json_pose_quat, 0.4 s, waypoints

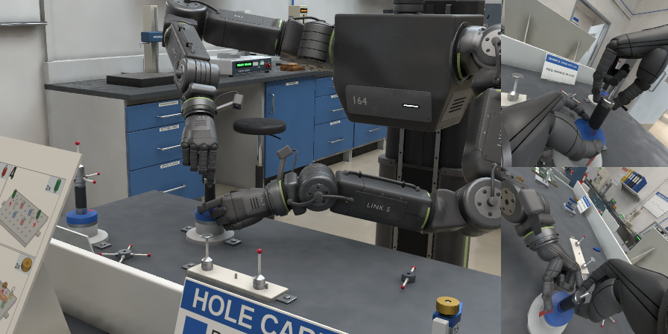R 503 -160 112, 0 0 -100, 71 70 0, 5, tips 8 26 105, 15 50 105, 6 38 60, -8 34 54, -18 34 48. L 499 -152 55, -11 -91 -41, -99 13 -2, 23, tips 18 -16 105, 17 -64 105, 5 -38 53, -8 -36 48, -18 -35 43. Base. Camera 1348 604 416, -76 -60 -24, -62 78 1
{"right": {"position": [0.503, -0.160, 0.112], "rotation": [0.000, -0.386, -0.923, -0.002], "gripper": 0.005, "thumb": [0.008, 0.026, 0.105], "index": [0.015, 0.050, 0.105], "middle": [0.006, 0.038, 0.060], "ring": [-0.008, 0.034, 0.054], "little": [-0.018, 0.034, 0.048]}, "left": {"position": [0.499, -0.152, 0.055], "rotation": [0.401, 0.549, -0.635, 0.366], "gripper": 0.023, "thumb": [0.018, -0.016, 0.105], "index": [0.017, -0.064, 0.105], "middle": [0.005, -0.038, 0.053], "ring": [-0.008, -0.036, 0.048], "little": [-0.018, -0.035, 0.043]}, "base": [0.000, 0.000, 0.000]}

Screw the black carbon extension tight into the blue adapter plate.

{"right": {"position": [0.504, -0.160, 0.111], "rotation": [0.001, -0.386, -0.923, -0.002], "gripper": 0.012, "thumb": [0.014, 0.021, 0.105], "index": [0.012, 0.057, 0.105]}, "left": {"position": [0.498, -0.154, 0.044], "rotation": [0.403, 0.556, -0.635, 0.354], "gripper": 0.007, "thumb": [0.013, -0.023, 0.103], "index": [0.013, -0.057, 0.104], "middle": [0.005, -0.038, 0.054]}}
